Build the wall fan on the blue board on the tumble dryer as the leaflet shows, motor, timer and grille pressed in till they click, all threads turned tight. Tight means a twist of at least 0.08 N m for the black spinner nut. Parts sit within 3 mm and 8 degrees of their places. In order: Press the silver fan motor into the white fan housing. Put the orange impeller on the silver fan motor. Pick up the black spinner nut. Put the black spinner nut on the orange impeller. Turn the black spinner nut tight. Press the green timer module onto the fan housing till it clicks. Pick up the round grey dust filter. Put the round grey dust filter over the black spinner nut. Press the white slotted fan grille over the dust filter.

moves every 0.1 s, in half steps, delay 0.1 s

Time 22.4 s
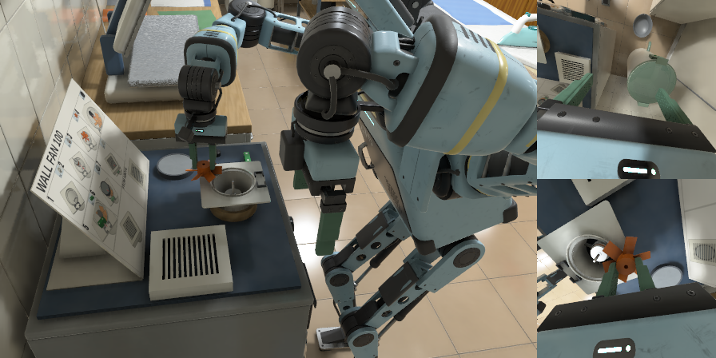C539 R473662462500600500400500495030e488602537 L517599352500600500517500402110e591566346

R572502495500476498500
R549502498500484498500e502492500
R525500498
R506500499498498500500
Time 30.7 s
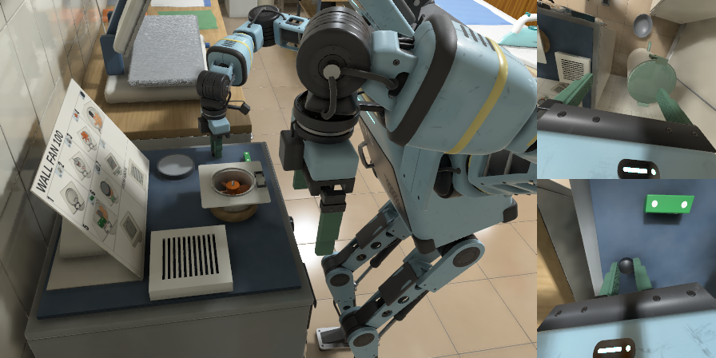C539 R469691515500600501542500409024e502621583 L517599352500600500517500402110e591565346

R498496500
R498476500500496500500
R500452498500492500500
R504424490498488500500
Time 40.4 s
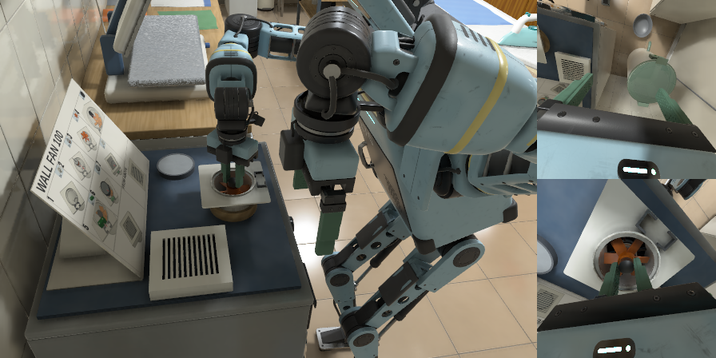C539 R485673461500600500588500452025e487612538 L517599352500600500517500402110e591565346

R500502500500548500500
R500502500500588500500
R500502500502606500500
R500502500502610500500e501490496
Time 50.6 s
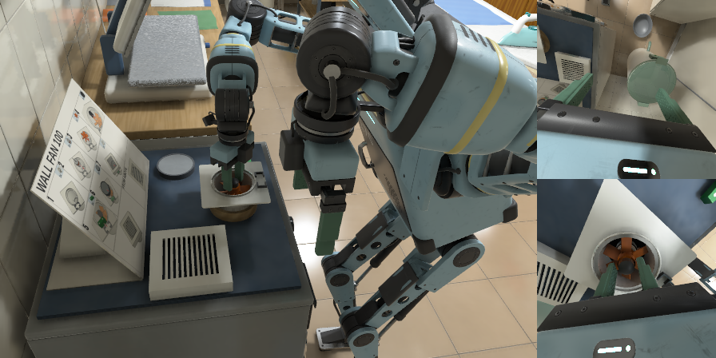C539 R485674461500600500524500597036e488603536 L517599352500600500517500402110e591565346

R500500498500392500500e498510500
R500500500500390502500
R500500500498390500500
R500500500498392500500e499506506
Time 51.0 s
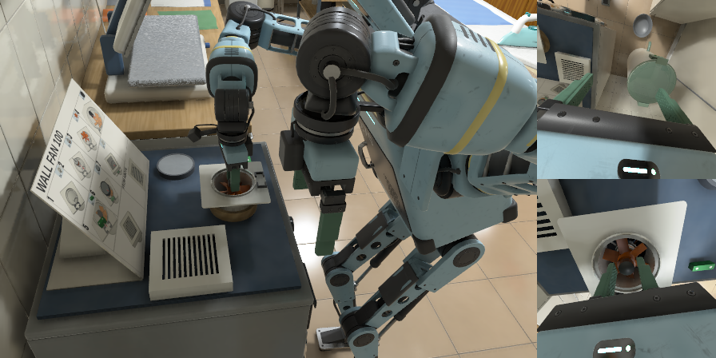C539 R485674461499600500453500588036e488606537 L517599352500600500517500402110e591565346

R500500500500392500500
R500500500500390500500
R500502500500390500500
R500500500498390500500
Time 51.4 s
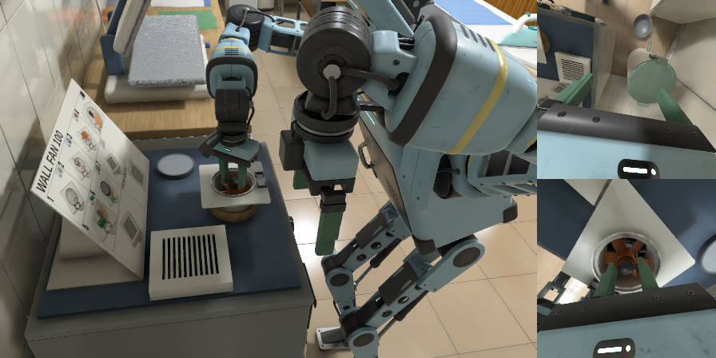C539 R485674461500600500401500515036e487608537 L517599352500600500517500402110e591565346

R500500500498390500500e500506502
R500500500500392500500
R500500500500390502500
R500502500500390500500
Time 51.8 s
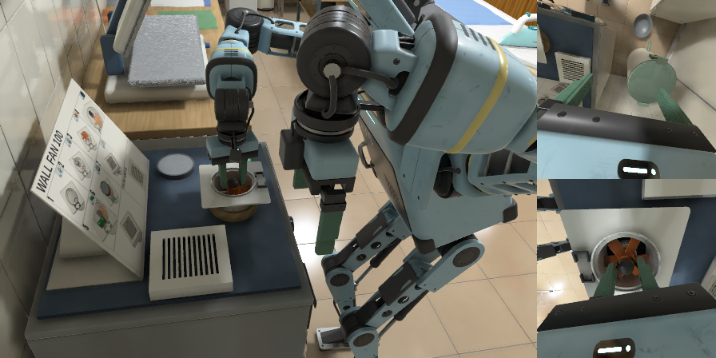C539 R485674461500600500423500437036e487610537 L517599352500600500517500402110e591565346

R500500500500390500500
R500500500500390500500e500502502
R500500500500390500500
R500500500500390500500
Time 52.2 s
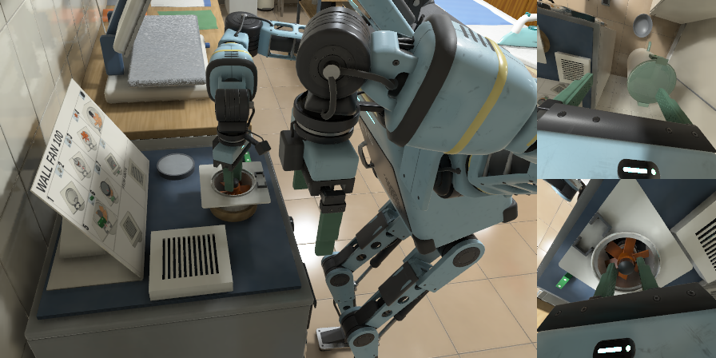C539 R485674461500600500485500401036e487611537 L517599352500600500517500402110e591565346

R500500500500390500500
R500500500500390500500
R500500500500390500500e500502502
R500500500500398500464
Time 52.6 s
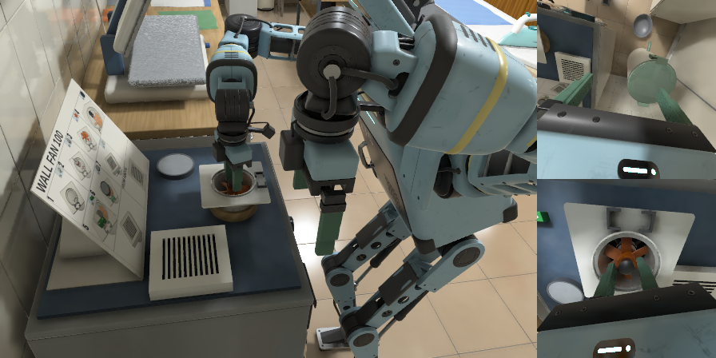C539 R485674461500600500571500429036e487613537 L517599352500600500517500402110e591565346

R500500500500438500500
R500500500500478500500
hold
hold
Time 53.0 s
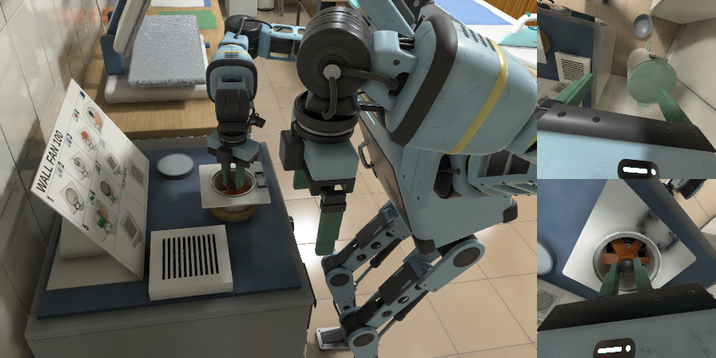C539 R485674461500600500588500452025e487613537 L517599352500600500517500402110e591565346

hold
R500500500500546500500
R500502500500592500500
R500502500500608500500e500494498
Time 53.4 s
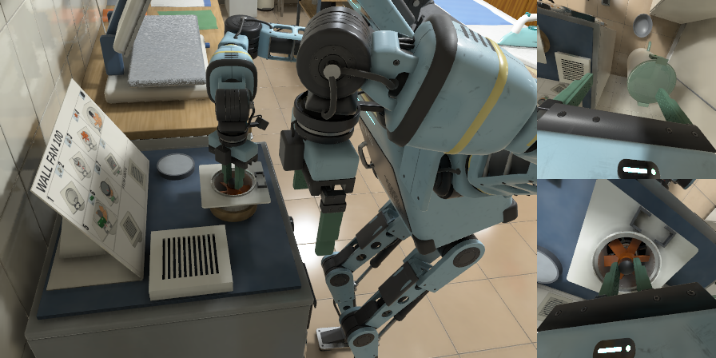C539 R485674461499600500567500425025e487613537 L517599352500600500517500402110e591565346

R500502500500608500500
R500502500500608500500
R500504500500608500500e502490502
R500504500500610500500
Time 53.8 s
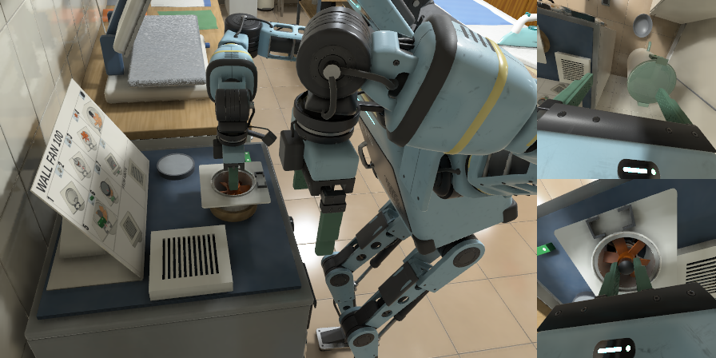C539 R485674461499600500491500400025e487611537 L517599352500600500517500402110e591565346

R500504500500608500500
R500506500500608498500
R500506500500608498500e500494498
R500506500500610500500
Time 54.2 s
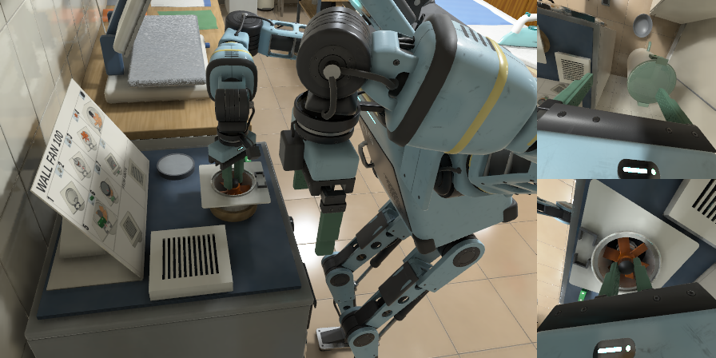C539 R485674461500600500421500439025e487610537 L517599352500600500517500402110e591565346

R500508500500608500500
R500508500500608500500
R500508500500602498500e501492496
R500508500500574498500
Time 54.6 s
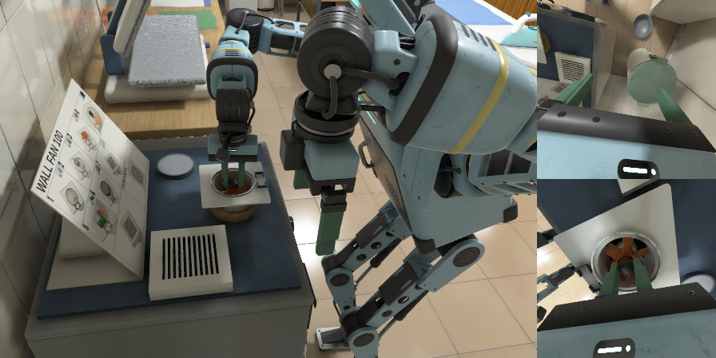C539 R485674461500600500401500515025e487608537 L518599352500600500517500402110e591565346

R500508500500544500500
R498508500500530500500
R498508500500528498500
R498508500500528500500
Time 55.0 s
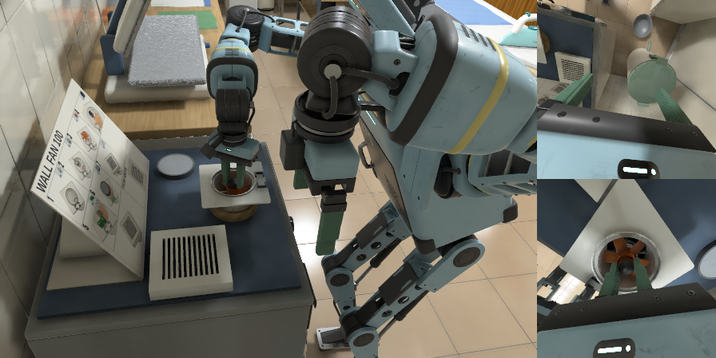C539 R485674461500600500410500543025e487607537 L518599353500600500517500402110e591565346

R498508500500526500500
R498508500500526500500
R498508500500528500500
R498508500500528500500
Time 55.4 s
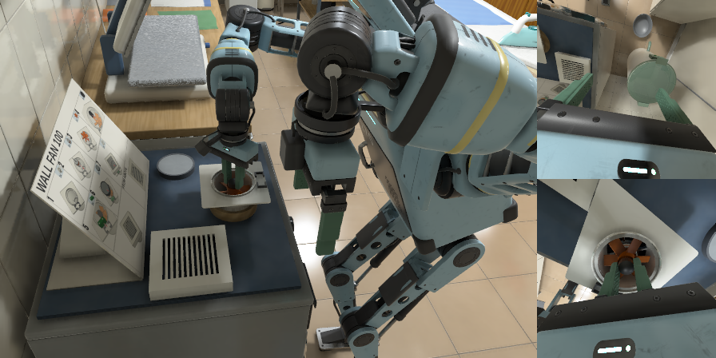C539 R485674461500600499421500561025e487607537 L518599352500600500517500402110e591565346

R498508500500526500500
R498508500500526500500
R498508500500526500500
R498508500500526500500
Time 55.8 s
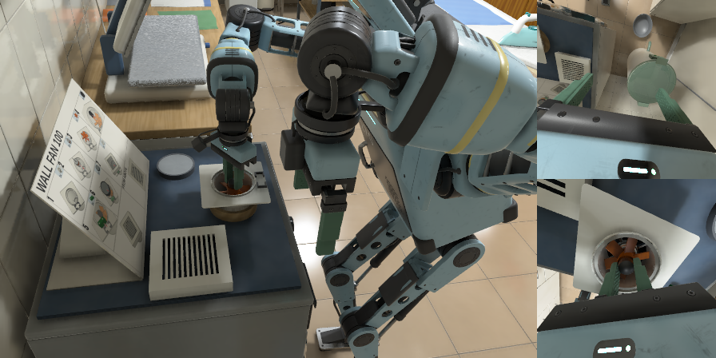C539 R485674461499600499437500577025e487607537 L518599352500600500517500402110e591565346

R498508500500528500500
R498508500500528498500
R498508500500526498500
R498508500500526500500e501494496
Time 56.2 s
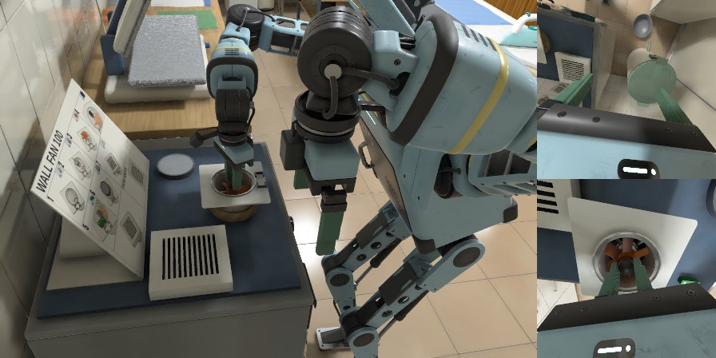C539 R485674461500600500452500588025e487606537 L518599352500600500517500402110e591565346

R498508500500528500500
R498508500500528500500
R498508500500526500500
R498508500500526500500
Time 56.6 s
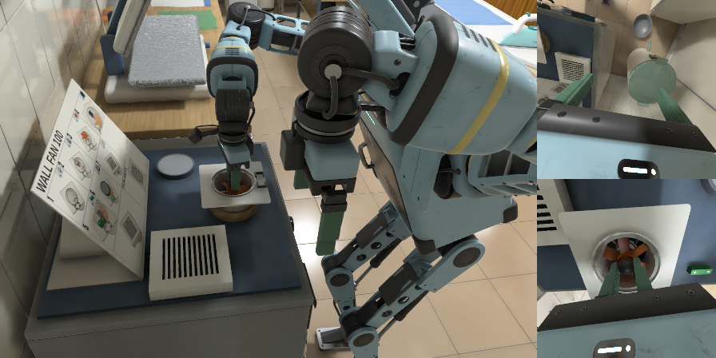C539 R485674461500600500471500596025e488605536 L518599352500600500517500402110e591565346

R498508500500526500500
R498508500500520500500
R498508500500514500500
R498508500500510500500
